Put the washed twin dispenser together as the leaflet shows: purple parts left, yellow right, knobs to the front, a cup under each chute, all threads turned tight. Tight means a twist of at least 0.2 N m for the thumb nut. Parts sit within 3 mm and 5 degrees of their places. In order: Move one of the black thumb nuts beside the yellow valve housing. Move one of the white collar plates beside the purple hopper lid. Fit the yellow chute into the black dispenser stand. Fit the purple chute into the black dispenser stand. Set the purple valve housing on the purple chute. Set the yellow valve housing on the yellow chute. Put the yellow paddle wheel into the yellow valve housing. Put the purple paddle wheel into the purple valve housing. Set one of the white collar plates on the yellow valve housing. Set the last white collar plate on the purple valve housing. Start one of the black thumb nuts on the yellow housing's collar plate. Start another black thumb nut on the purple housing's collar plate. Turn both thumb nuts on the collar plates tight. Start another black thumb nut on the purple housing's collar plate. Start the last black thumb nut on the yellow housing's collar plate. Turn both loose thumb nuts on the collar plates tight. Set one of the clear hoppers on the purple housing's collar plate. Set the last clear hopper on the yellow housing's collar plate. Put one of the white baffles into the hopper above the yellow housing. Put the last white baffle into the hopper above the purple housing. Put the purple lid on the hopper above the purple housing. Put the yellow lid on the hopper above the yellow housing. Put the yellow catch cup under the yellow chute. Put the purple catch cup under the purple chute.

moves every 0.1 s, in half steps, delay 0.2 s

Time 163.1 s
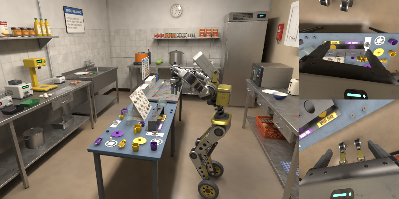C519 R572658753500600500544500590110e620614806 L556635685500600500456500410110e574587616

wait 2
L500500497
L498498493500496500500
L493496489502494501500
L491494485503494502500e511500486
L491494480503492502500e516498482
L489494476503490502500e518502481
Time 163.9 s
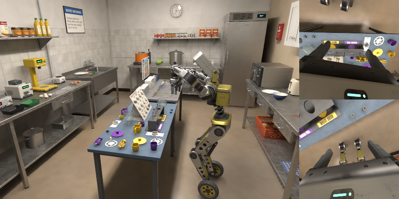C519 R572658753500600500544500590110e620614806 L555635683499600501459500409110e576587613

L488494473504488501500e519506476
L486492469504486501500e521508473
L486492466506486502500e522508472
L486492463507484501500e525512469
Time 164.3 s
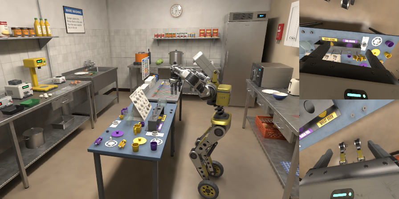C519 R572658753500600500544500590110e620614806 L552633678498600504466503406110e580588608

L487494462508484499500e525514469
L488496460510484500500e525520466
L490498459510482500500e526524464
L491500460511482499500e525528466
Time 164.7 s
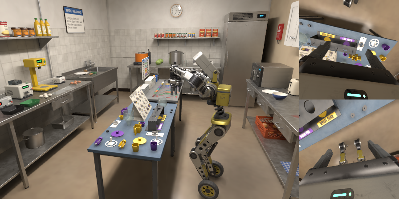C519 R572658753500600500544500590110e620614806 L549632670497599510477509403110e585592601

L493504461512484497500e522534466
L493508464514486496500e520536468
L495510468517488495500e519540469
L496512473518490494500e515544471
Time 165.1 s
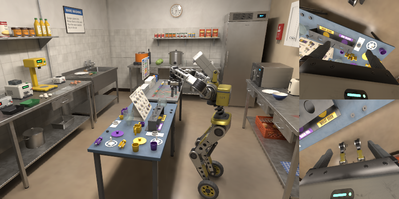C519 R572658753500600500544500590110e620614806 L547632661496598519490519402110e590600593

L496516479518492494500e509548476
L497520485516492492500e503550480
L498522493516496492500e498554483
L499522502517500491500
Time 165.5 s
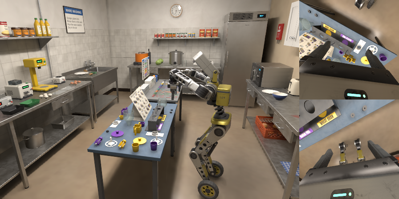C519 R572658753500600500544500590110e620614806 L546636655499595532499532405110e593611587

L500522510517502491500e487552494
L501522518515504491500e481552498
L503520525513508493500e478544503
L502518532513510493500e469542506
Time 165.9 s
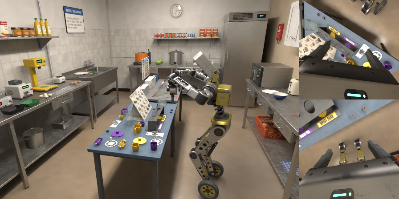C519 R572658753500600500544500590110e620614806 L546640656505589545501545411110e590622586

L503514538511512493500
L505512542507514495500
Re501500498 L507510546505516497500e459522523
L508508547504518498500e457514525
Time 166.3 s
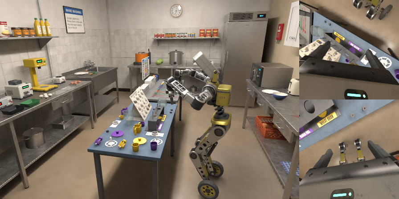C519 R572658753500600500544500590110e620614806 L547644664514584552497553415110e582631589

Re500500500 L510502551501520498500e455504531
L511502550497520500500e457496532
Re500496500 L511498547495518503500e461488533
Re501498498 L512500543493518505500e464482533
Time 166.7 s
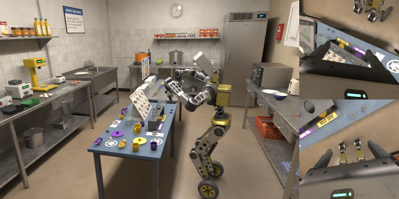C519 R572658753500600500544500590110e620614806 L549645674522584550486554417110e573632596

L510498539491516505500e468480531
Re500504500 L511496534489516507500e468470534
L512496530488514508500e476466530
L510496526485512509500e479464529
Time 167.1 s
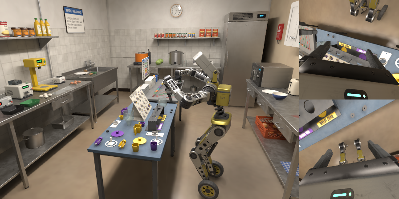C519 R572658753500600500544500590110e620614806 L551645683525587542473548416110e565627603

L507496521484512510500e484454530
L505494517484510510500e489454527
L503494512486506512500e493456525
L501494508484504513500e495460522
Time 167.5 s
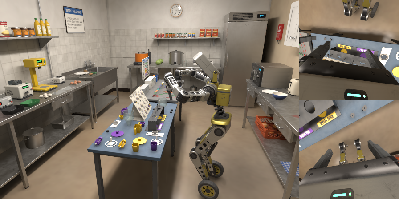C519 R572658753500600500544500590110e620614806 L553644689522593529462536415110e561618610

L499494504484504513500e499458520
L497494500484502510500e504456518
L497494498486502512500e506458518
L495494496487500510500e507464513
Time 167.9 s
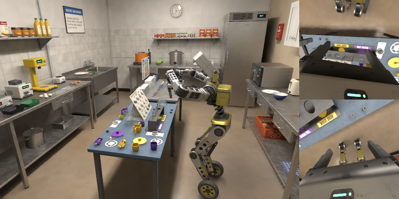C519 R572658753500600500544500590110e620614806 L553643690514598517456521413110e561608614

L495492496487500510500e508466512
L494492495490498510500e510470510
L495494493491498508500e511474506
L495494493492498507500e509478505
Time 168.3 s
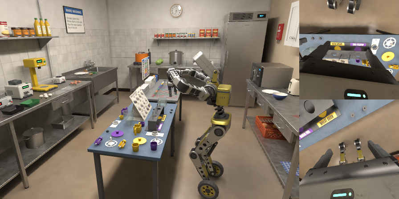C519 R572658753500600500544500590110e620614806 L552641690506600507455509411110e563601617

L497494495492500507500e508480506
L497496498495500506500
L497498498498498503500
L497498498499498502500
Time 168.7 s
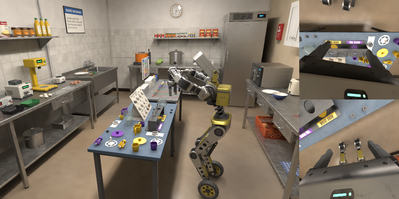C519 R572658753500600500544500590110e620614806 L551640688501600501455501411110e565597618

hold
hold
hold
B500500502
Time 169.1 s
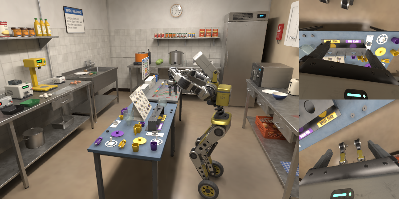C519 R572658753500600500544500590110e620614806 L551640688500600500456500410110e565597618

B500500506
B500500512
B500500517
B500500522
L501500498 B500500527
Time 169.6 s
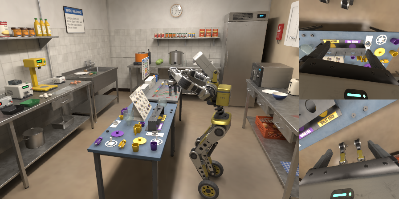C519 R571658751500600500542500591110e617614805 L551640685500600500459500409110e567597615

B500500533
B500500538
R498500499 B501500542
B501500546
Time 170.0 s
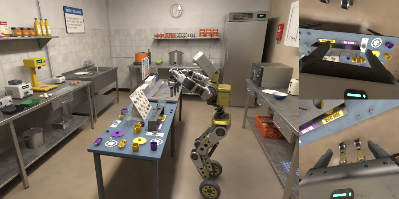C519 R566658743500600500534500594110e606614800 L553640676500600500467500406110e576597607

B500500551
R501500498 B500500555
B500500559
B500500563
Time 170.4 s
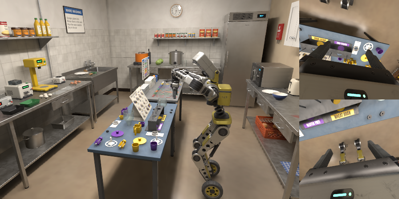C519 R560658729500600500519500598110e591614791 L557640661500600500481500402110e591597596

B501500567
L501500498 B501500570
B500500572
B500500575
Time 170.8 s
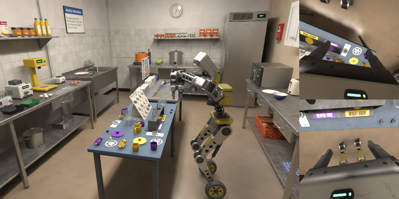C519 R556658710500600500500500600110e573614776 L566640642500600500501500400110e612597584

B500500577
B501500580
B501500581
B501500583
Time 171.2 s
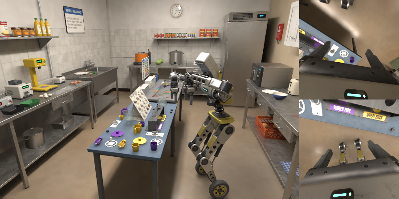C519 R555658686500600500477500597110e557614755 L581640623500600500524500403110e640597577

B500500584
R501500498 B500500585
B500500585
B501500585
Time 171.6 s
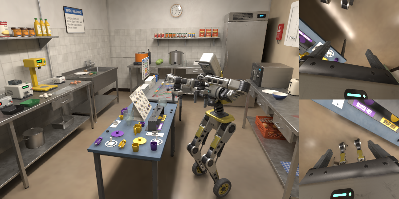C519 R561658661500600500453500588110e545614727 L602640606500600500548500412110e671597577

B501500585
B501500584
B500500583
B500500582
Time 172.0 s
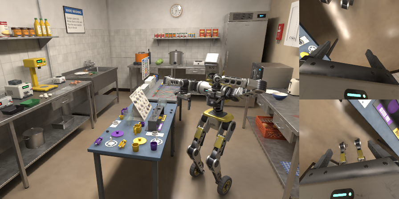C519 R574658638500600500431500573110e541614697 L627640595500600500569500428110e701597585

B500500581
B501500579
B501500576
B500500574
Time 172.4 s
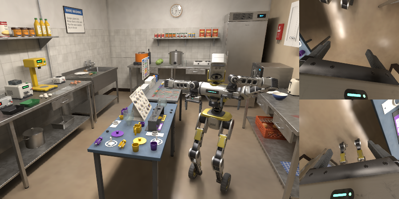C519 R591658619500600500415500553110e544614669 L654640592500600500585500447110e727597600

B500500571
B501500568
B501500565
R498500499 B500500562
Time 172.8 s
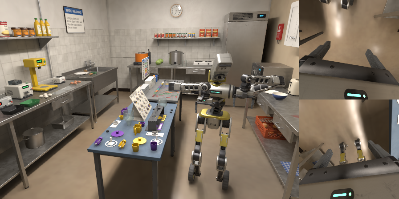C519 R610658607500600500406500533110e553614645 L677640594500600500595500467110e747597618

B500500558
R499500502 B500500553
B500500549
B500500545
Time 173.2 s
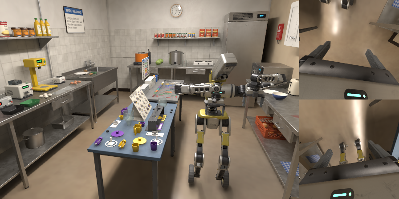C519 R627658600500600500401500515110e564614628 L696640600500600500599500485110e759597636

B501500540
B501500535
R498500499 L498500499 B500500530
B500500525
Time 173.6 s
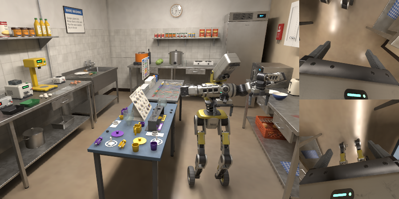C519 R640658597500600500400500502110e573614617 L708640606500600500600500499110e766597649

B500500520
L498500499 B500500515
R497500500 B500500510
hold
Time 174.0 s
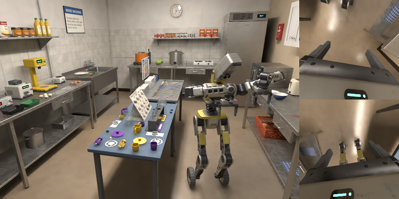C519 R647658596500600500400500495110e578614612 L714640610500600500600500506110e769597656

R500500500 B502500500
B504500497
B508500495
B512500493
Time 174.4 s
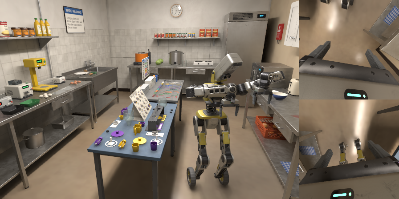C519 R648658596500600500400500494110e578614611 L715640610500600500600500507110e769597656

B516500490
B519500488
B523500486
B526500484
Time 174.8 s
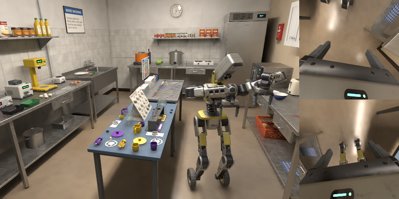C519 R646658590500600500400500496110e576614607 L713640603500600500600500504110e768597646

B530499482
B533499480
R498500499 L498500499 B536499478
B540499476
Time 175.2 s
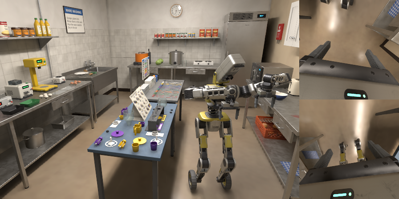C519 R641658579500600500400500501110e572614598 L709640588500600500600500499110e766597627

B543499474
B546499472
L498500499 B548499470
B551499468
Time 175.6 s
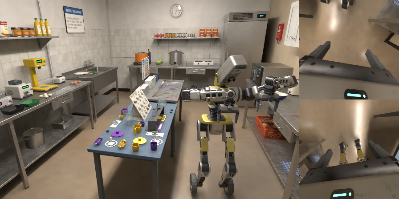C519 R632658562500600500400500509110e565614586 L701640566500600500600500492110e760597600

B554498467
B557498465
B559498464
B561498463
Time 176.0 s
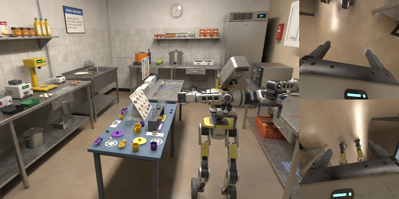C519 R617658539500600500402500520110e554614572 L686640535500600500598500480110e750597566

B563498461
B565498460
B567497459
R499500502 B568497458
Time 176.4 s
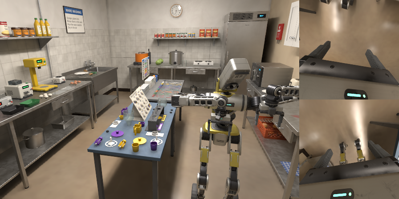C519 R602658520500600500405500530110e541614557 L669640509500600500596500470110e734597528

B570497457
B571497456
B572497455
B573497455
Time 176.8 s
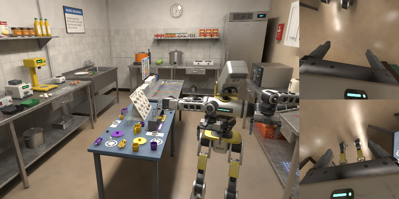C519 R579658498500600500409500542110e523614543 L645640478500600500591500458110e711597488

B574497455
B575497454
B575497454
B575497454
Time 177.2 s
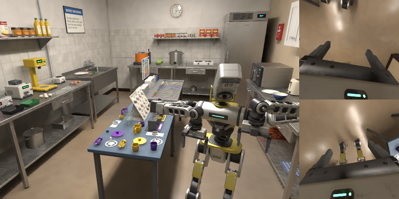C519 R552658478500600500416500554110e503614530 L614640449500600500584500446110e681597450

B575497454
B575497454
B575497454
B575497454
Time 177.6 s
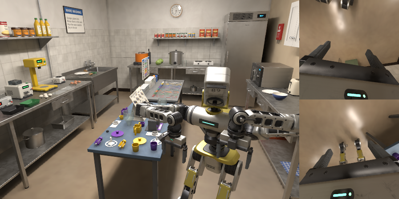C519 R522658461500600500425500566110e480614520 L579640424500600500576500435110e645597415

B574497455
B573497455
B571497456
B570497457
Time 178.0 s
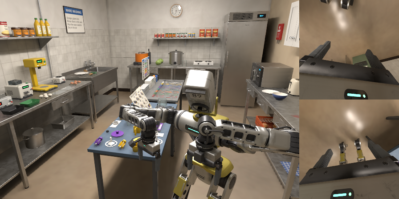C519 R490658449500600500435500576110e457614514 L541640404500600500566500425110e606597386

R500500500 B569497458
B568497458
B566498459
B564498461
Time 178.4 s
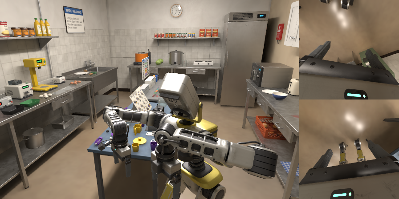C519 R458658442500600500445500584110e435614510 L504640391500600500555500417110e566597365

B562498462
B559498463
B557498465
B555498467
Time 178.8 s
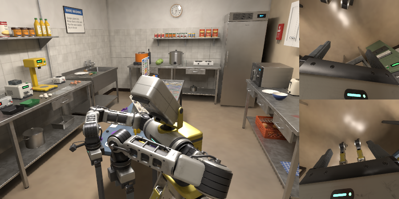C519 R429658440500600500456500590110e415614510 L468640383500600500545500411110e527597350

B553499468
B550499469
B546499471
B543499473
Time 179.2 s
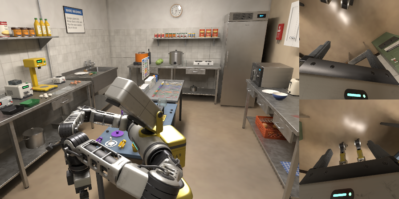C519 R404658440500600500465500594110e397614512 L437640380500600500535500406110e494597341

B541499475
B538499477
B534499479
B531499481
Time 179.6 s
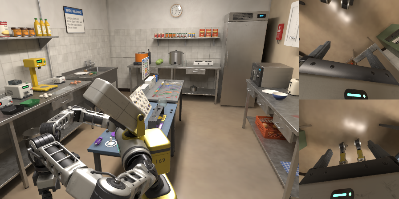C519 R385658442500600500473500596110e384614514 L413640380500600500528500404110e467597337

R501500498 L503500500 B527500483
L501500498 B524500485
B521500488
B517500490
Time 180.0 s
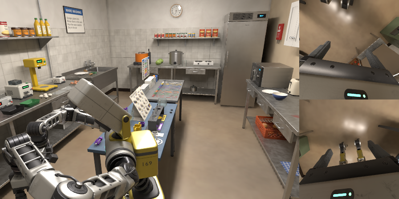C519 R372658445500600500478500598110e376614516 L396640381500600500522500402110e449597335

B513500492
B509500494
B506500496
hold
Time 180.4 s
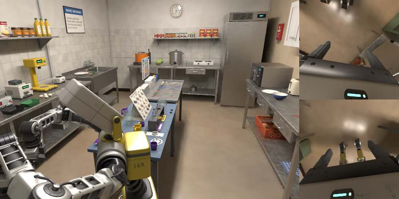C519 R365658446500600500481500598110e371614517 L387640381500600500519500402110e440597334

hold
hold
hold
hold
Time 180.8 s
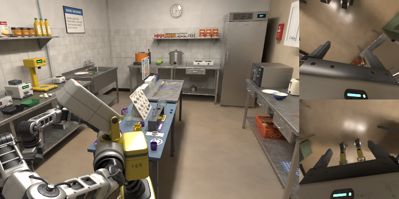C519 R364658446500600500482500598110e371614517 L386640381500600500519500402110e439597334

hold
B502500498
B505500494
B510500490
B514500486
